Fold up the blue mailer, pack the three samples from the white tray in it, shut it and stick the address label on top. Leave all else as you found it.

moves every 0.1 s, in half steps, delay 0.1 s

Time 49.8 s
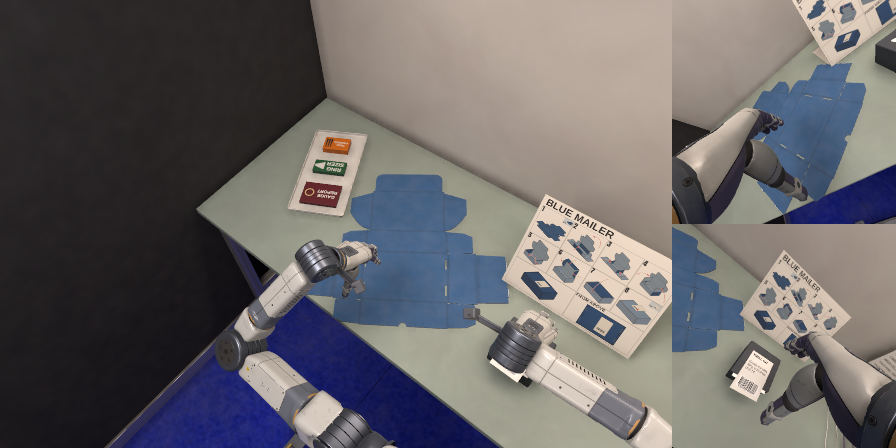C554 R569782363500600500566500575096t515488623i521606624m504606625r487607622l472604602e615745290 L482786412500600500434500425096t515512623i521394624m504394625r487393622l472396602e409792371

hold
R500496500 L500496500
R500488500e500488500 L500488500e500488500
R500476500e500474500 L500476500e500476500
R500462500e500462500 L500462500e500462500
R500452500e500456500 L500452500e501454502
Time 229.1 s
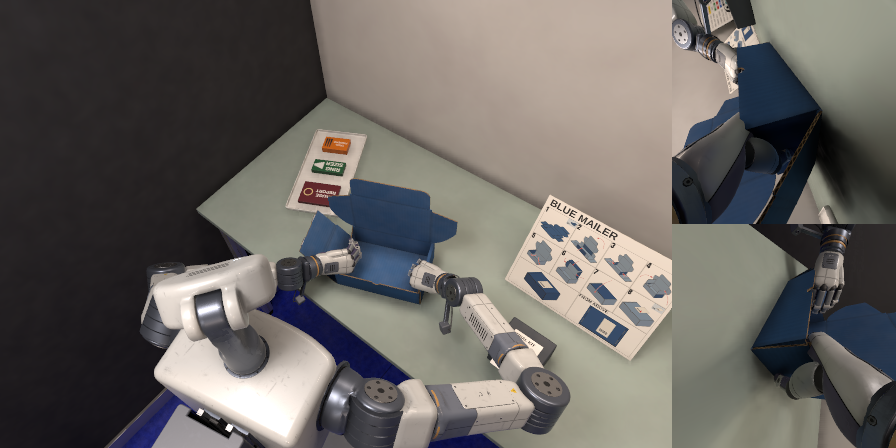C554 R525834432515585551407494536006t517541623i521561625m505563625r488564621l473565609e568769329 L472827457530544585406500533000t516458623i522446625m505447626r487447621l473450609e356790419

hold
R514552507t500508497
R514556507
hold
hold
L500534512509502496500
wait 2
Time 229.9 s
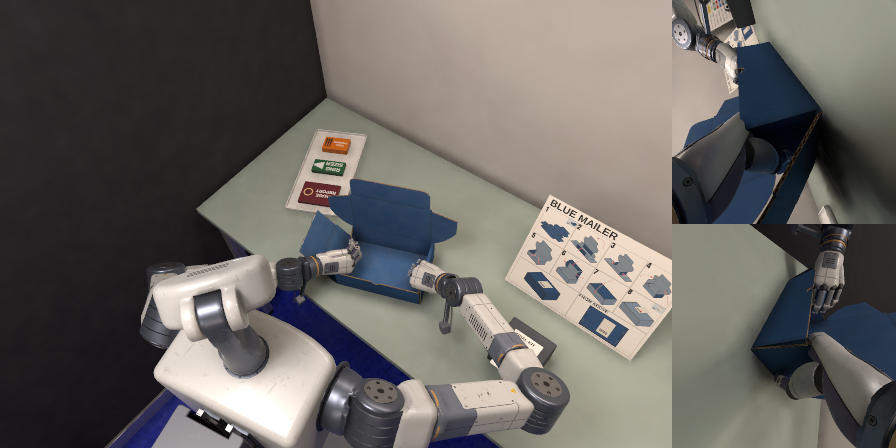C554 R525834432515585551407494536006t517541623i521561624m505563625r488564621l473564609e568769329 L472827457529544585405500533000t516458623i522446625m505447626r487447621l473450609e356790419

R513560506
R513562506
R515564505
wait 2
R513556506499496496500t500507498i500498500 L503532515512502497500
R512548507493496497500t500502499i500499500m499500500 L504530517514504496500
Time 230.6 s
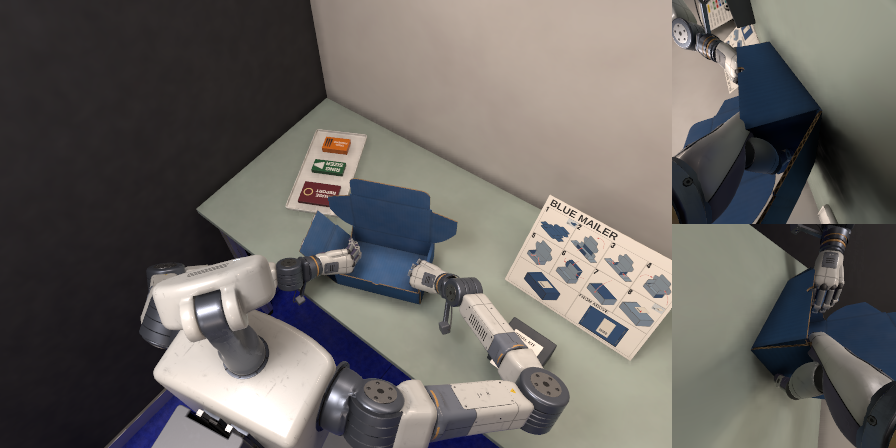C554 R525834432515585551407494536006t516541623i521561624m505563624r488564621l473564609e568769330 L472827457529544585405500532000t516458623i522446625m505447626r487447621l473450609e356790419

R510542508490496499500t501499500i500501500m500501500r500501500l500501500
R510532508490498499500t501497500i500503500m500504500r500504500l500504500 L501530516513502494500
R509524506486498500500t501496500i501506501m501506500r500506500l500506500 L501530516
R508516505483498499500t500485500i501514501m500508500r500507500l500508500
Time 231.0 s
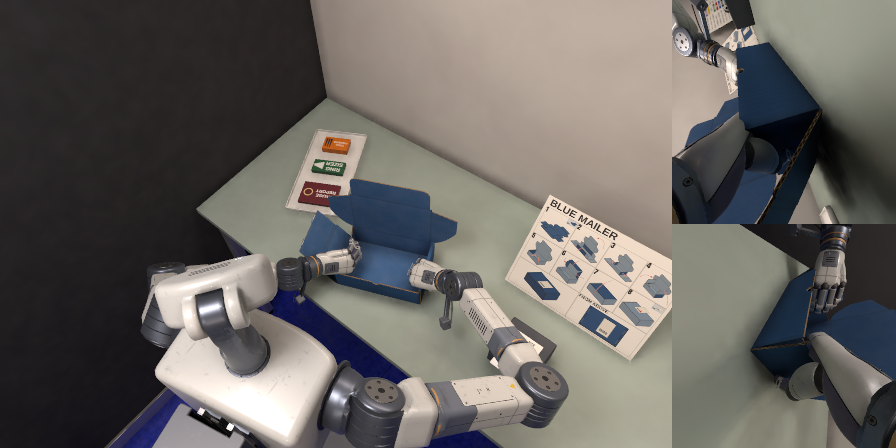C554 R525835432513589544407497536010t516538623i521561623m504565624r488566621l473567609e568768333 L472827457530542586406500533000t516458623i523446625m505447626r487447621l473450609e356790419

R505510504482498502500t499485501i501517502m500505501
R501504504482498502500t499489501i501518502
R499500506476500504500i500515502
R499496506471500502500i500509501
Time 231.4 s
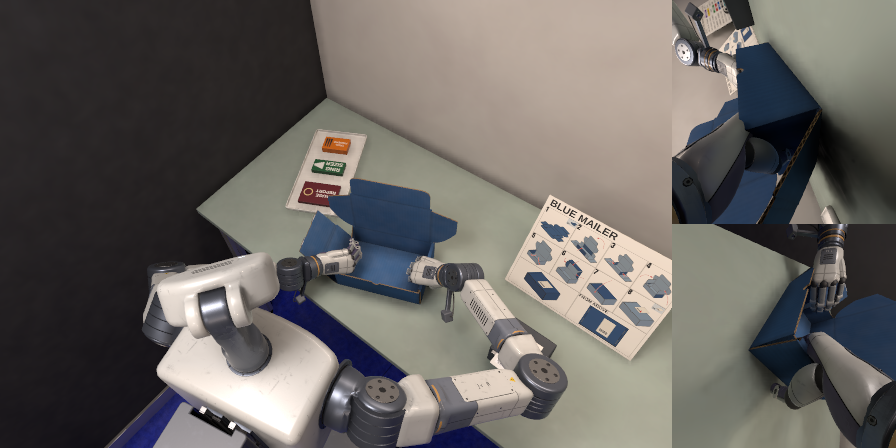C554 R525834432511594534406499535037t515523624i521577625m504572626r488572621l473573609e567767337 L473827457530542585406499534000t516458623i523446625m505447626r488448621l473450609e355790419

R499494506466500506500i500500501
R499496506464502507500i500490500m499498499e488484548
R498496508462502508500i500489499 Le500530467
R498496508466500506500
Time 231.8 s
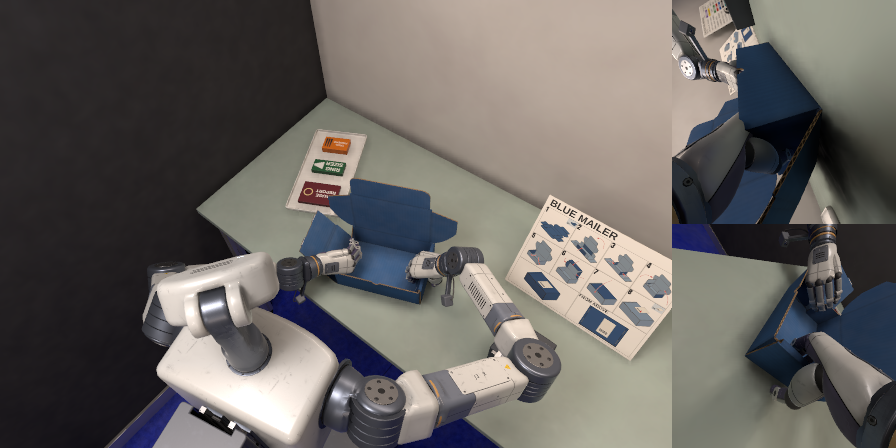C554 R524833431508599511406503535037t515522624i521576626m504572625r488572621l473573609e565764346 L473827457530542585406499534000t516458623i523446625m505447626r487448621l473450609e355790419

R500498507477500505500i500497500
hold
hold
Rm501498500
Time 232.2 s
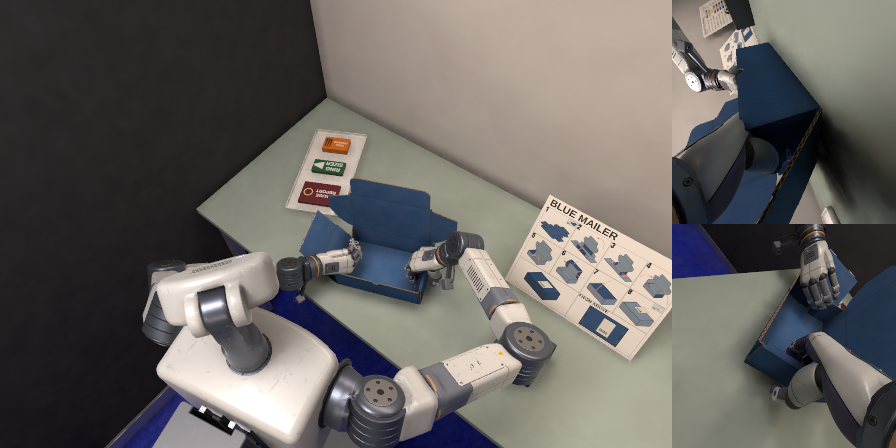C554 R524832431505600498406505535035t515522624i521572626m503572625r488572621l473573609e563764350 L473827457530542585406499534000t516458623i523446625m505447626r488448621l473450609e355790420

R501506504
R499506506t500505500m501500500r500495500l500495500
R497508507
R495510508t500505500r500495500l500495500
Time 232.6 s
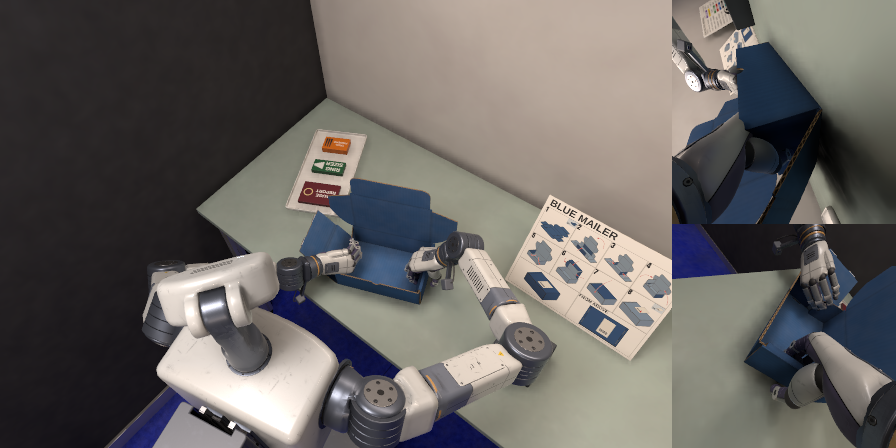C554 R524832431505600498406505535032t515525625i521571626m504572625r488570622l473571609e563764350 L473827457530542585406499534000t516458623i523446625m505447626r487448621l473450609e355789420

Rt500505500r500501500l500495500
R500508507t500504500l499495500
Rt500504500l500495500
Rt500504500l500498500
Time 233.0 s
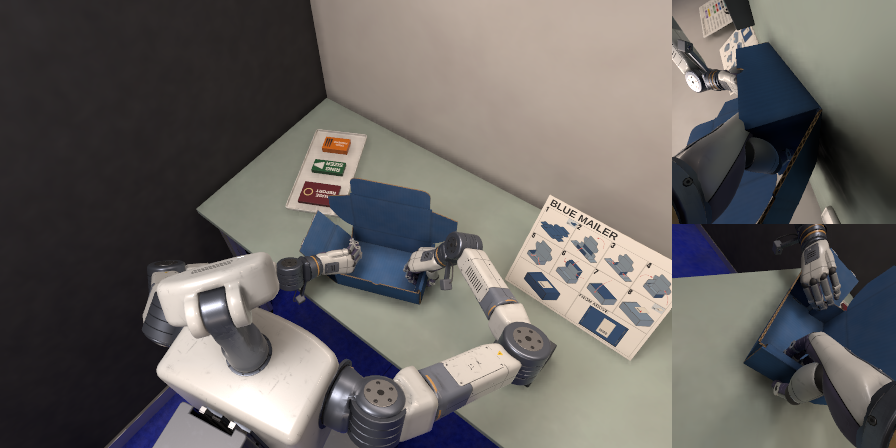C554 R523832431505600498406505535026t516531625i521571626m505572625r488570622l472565609e563764351 L473827457530542585406499534000t516458623i523446625m505447626r488448621l473450609e355789420

Rt499504500l500501500
Rt499500500i500498500l500503500
Rt501515495i500490498m500496499r500498499
Rt503529487i499483495m500492497r500496499
R501506504502500506500t505538479i499478492m500489496r500495499l500499500
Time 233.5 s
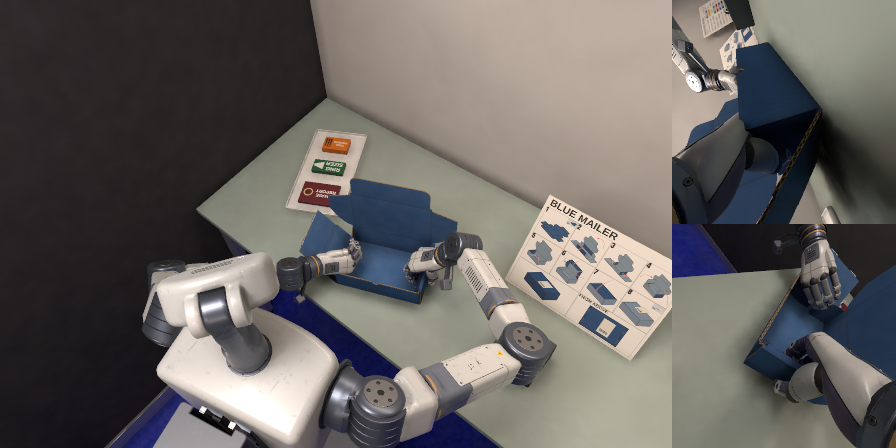C554 R523832431505600498406505535018t515535624i521567625m505570625r488569621l473567609e563764351 L473827457531542585406499534000t516458623i523446625m505447626r488448621l473450609e355789420

R499504506506500520500t505534481i499485495r500496499
R496502505510500530500i500488496m500495499r500496499l500498500
R498502504511500531500l500498500
R499504503511498531500t506530484i500486495m500495499l500498500
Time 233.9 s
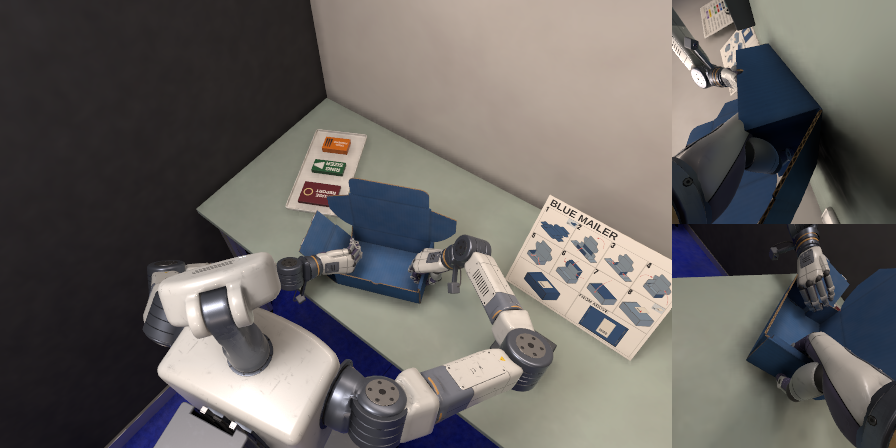C554 R525833431492600503407492535004t515543621i521561624m504562622r488564620l473565609e563768346 L473827457531542585406500534000t516457623i523445625m505447626r488448621l473450609e355789420

R502504503510498530500i499485494r500498500l500498500
R503502505509500525500
R503500508t505530483
Ri499487495r500498500
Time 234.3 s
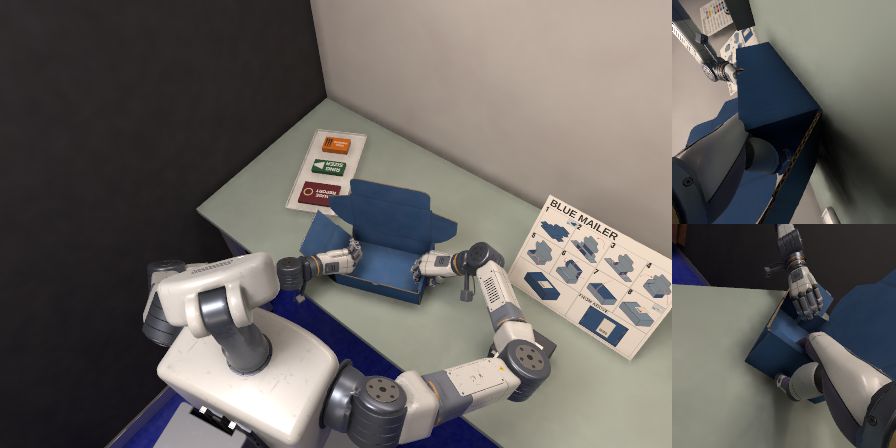C554 R525833430477597509408476532004t516541622i521560624m504561623r488562620l473567609e562772344 L473827457531542585406499534000t517457623i523446625m505447626r488448621l473450609e355789420

Rl500496499
Rr500498500
R503502508503506505500i500487495r501497500
R502506506508508495500m500496498l499498500e511494481
